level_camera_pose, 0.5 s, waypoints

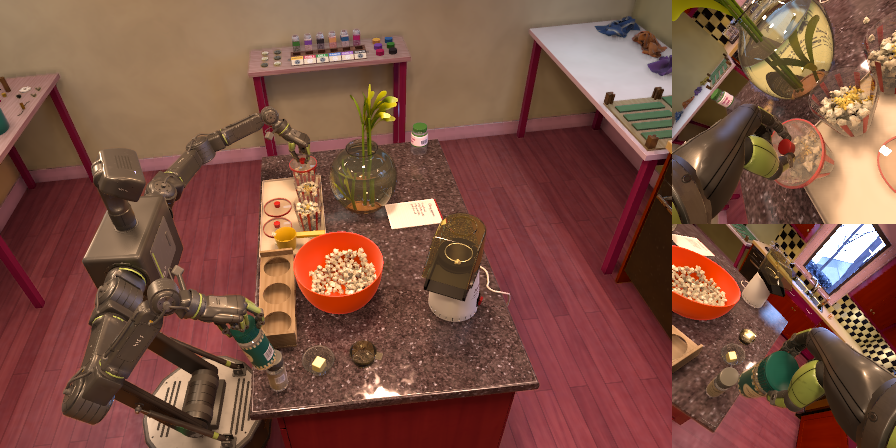R -295 1016 785, 21 98 0, 95 -21 25, 56, tips 15 10 124, 24 82 126, 6 82 125, -10 43 56, -22 41 51. L -221 1211 1761, 3 100 1, -99 3 16, 7, tips 14 -31 123, 21 -62 125, 7 -45 63, -10 -43 56, -22 -42 51. Base. Camera 2267, -5 66 75, 100 7 0
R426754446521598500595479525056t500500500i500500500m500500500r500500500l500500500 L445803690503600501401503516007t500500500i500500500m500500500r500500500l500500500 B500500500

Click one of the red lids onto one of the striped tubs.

R427754447521598500595480525041t502533493i498484498m500483496r499500500 L445803691500600501401500516011t501504500i501497500m500501501l501501500
